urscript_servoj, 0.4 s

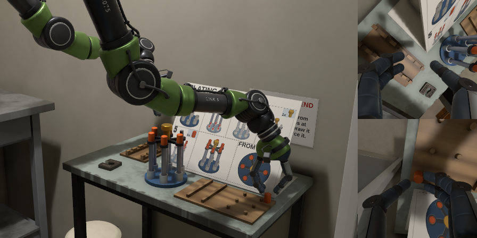R joints 26 15 66 -34 -56 -121, 522 -494 894, 0 0 -100, -31 95 0, 22, tips 0 -20 145, 12 19 147, -12 19 147. L joints -12 35 48 50 -104 51, 610 -18 1009, 3 -34 -94, -75 -63 20, 44, tips 0 31 145, 12 -30 147, -12 -30 147. Torso joints 822. Camera -467 -916 1389, 77 58 -28, 61 -80 3
servoj([0.4561, 0.2632, 1.1468, -0.5939, -0.9739, -2.1071]) # right
rq_move(211) # right
set_thumb([0.000, -0.020, 0.145]) # right
set_index([0.012, 0.019, 0.147]) # right
set_middle([-0.012, 0.019, 0.147]) # right
servoj([-0.2019, 0.6180, 0.8453, 0.8741, -1.8226, 0.8840]) # left
rq_move(166) # left
set_thumb([0.000, 0.031, 0.145]) # left
set_index([0.012, -0.030, 0.147]) # left
set_middle([-0.012, -0.030, 0.147]) # left
set_torso([0.822])

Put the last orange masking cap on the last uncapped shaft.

servoj([0.4547, 0.2859, 1.0525, -0.6240, -0.9144, -2.0544]) # right
rq_move(230) # right
set_thumb([0.000, -0.016, 0.145]) # right
set_index([0.012, 0.014, 0.147]) # right
set_middle([-0.012, 0.014, 0.147]) # right
servoj([-0.2019, 0.6174, 0.8462, 0.8741, -1.8228, 0.8842]) # left
set_thumb([0.000, 0.030, 0.145]) # left
